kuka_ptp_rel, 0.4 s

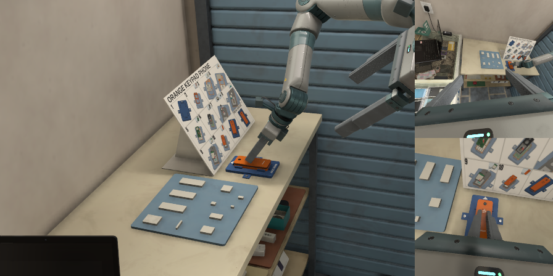R joints 68 77 -117 118 18 -61 -63, 460 -555 892, 42 -36 -83, -65 -76 0, 14. L joints 69 43 -32 133 -91 87 49, 514 112 1360, 38 -65 -66, -61 -71 35, 128. Torso joints 876. Base. Camera 996 878 1757, -24 -86 -46, -95 30 -8

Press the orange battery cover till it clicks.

R: PTP_REL {A1 3.18, A2 4.84, A3 2.09, A4 8.97, A5 2.97, A6 -5.95, A7 -3.76}
L: PTP_REL {A1 -0.04, A2 0.33, A3 0.32, A4 0.59, A5 0.27, A6 -0.06, A7 0.32}
